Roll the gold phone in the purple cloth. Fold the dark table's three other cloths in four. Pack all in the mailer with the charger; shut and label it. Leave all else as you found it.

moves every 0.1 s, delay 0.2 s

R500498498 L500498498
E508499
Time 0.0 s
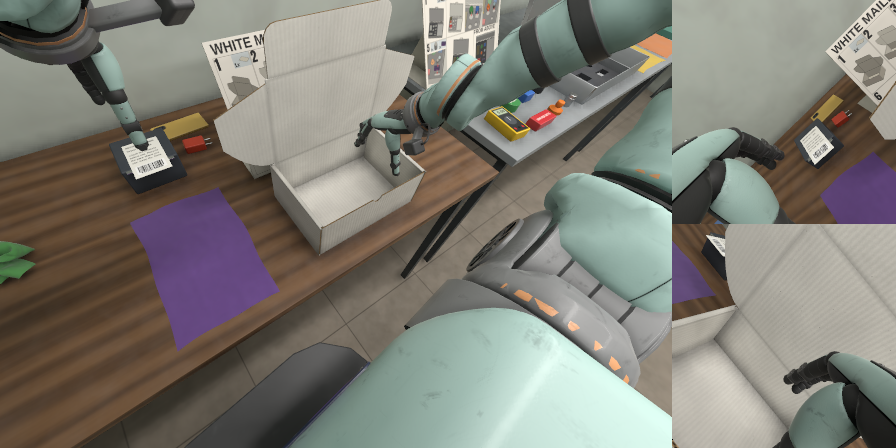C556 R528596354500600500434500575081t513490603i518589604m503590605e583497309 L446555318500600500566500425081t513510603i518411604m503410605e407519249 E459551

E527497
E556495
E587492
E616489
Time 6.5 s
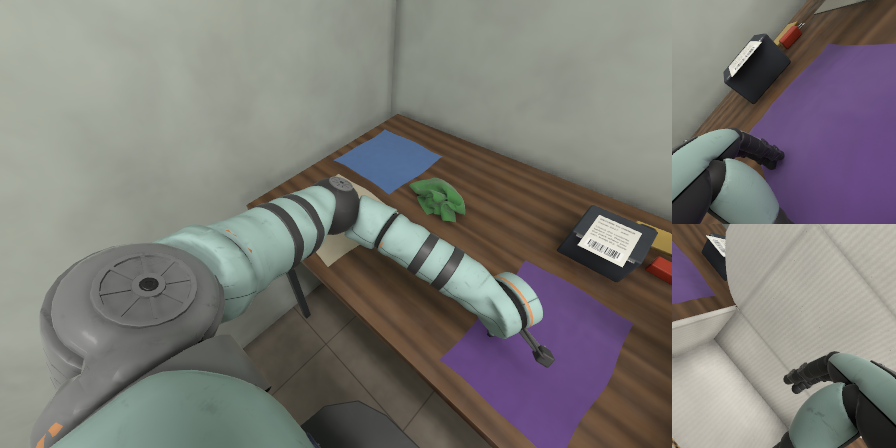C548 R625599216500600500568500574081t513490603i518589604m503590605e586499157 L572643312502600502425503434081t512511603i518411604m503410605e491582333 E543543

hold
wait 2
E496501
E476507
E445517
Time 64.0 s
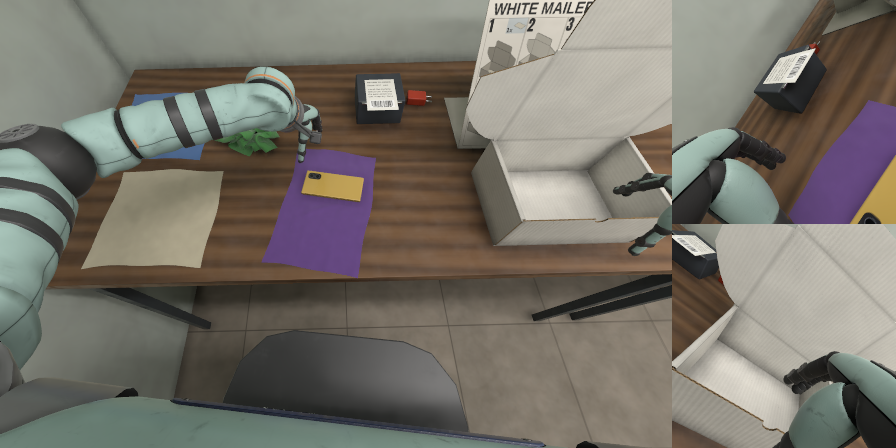C561 R607596306490599511525492596081t513490603i518589604m503590605e626512224 L484619366500600499466500406081t513511603i517414605m503410605e411568307 E506554

R453510534500504509500e517559540
R440506533497499508500e507555552
R428501529495495505500e496549563
R421496523495491501500e485538569
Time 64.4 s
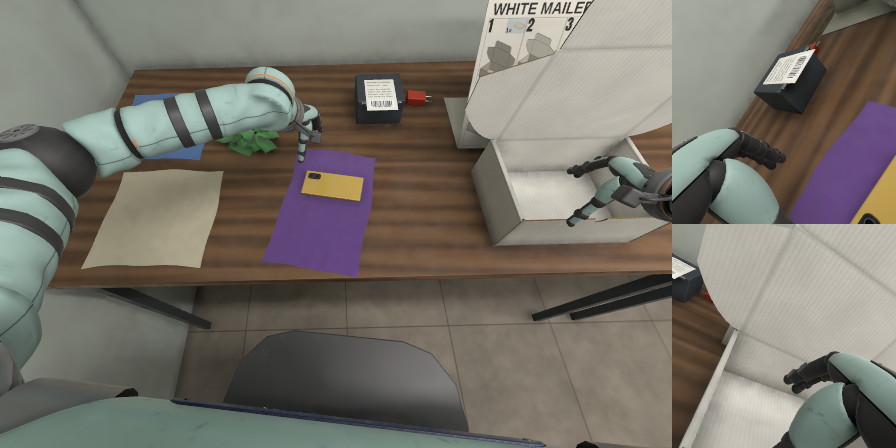C561 R590601321477596514535495593081t513490603i518589604m503590605e633537240 L484619366500600500466500406081t513511603i517414605m503410605e411568307 E506554

R420490515496487496500e474524571
R423487507497484493500e466512568
R429484501498484490500e461503562
R439483497500485488500e459496553
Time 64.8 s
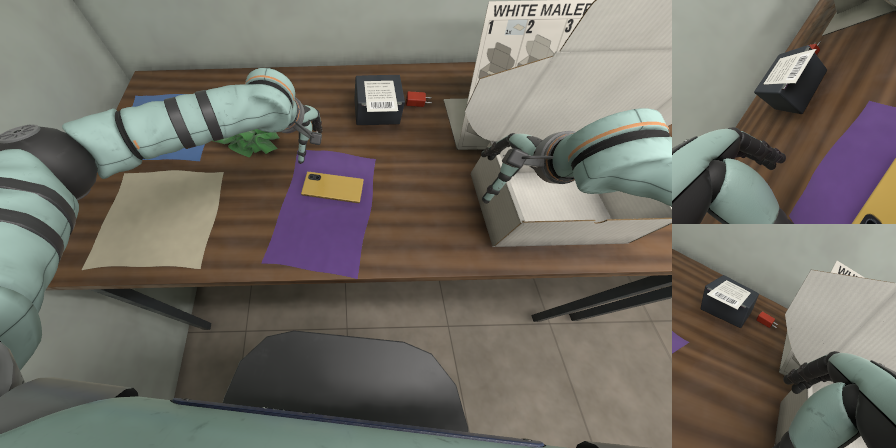C562 R552599330478598501517503599081t513490603i518589604m503590605e623548270 L484619366500600499466499406081t513511603i517414605m503410605e411568306 E506554

R451484494501486488500e462492541
R463487493502488490500e468492530
R476490494502492493500
R487495495501496496500
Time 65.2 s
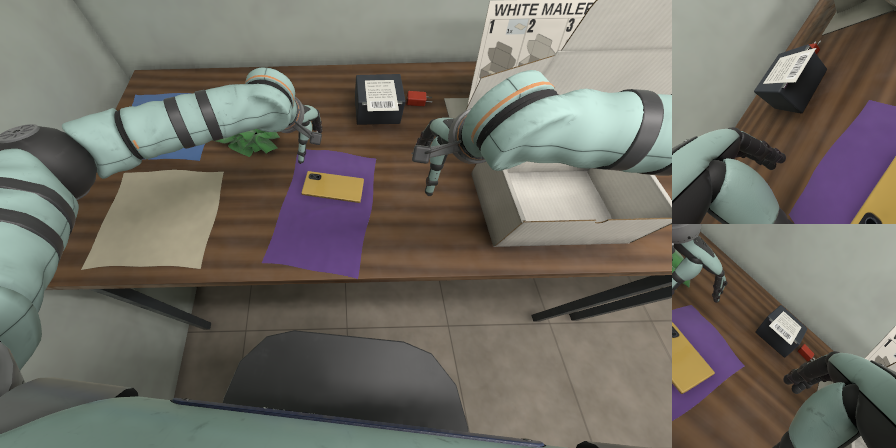C562 R532594328495600499498501600081t513490603i518589604m503590605e607545289 L484619366500600499466499406081t513511603i517414605m503410605e412568306 E506554

hold
R500498499
hold
hold
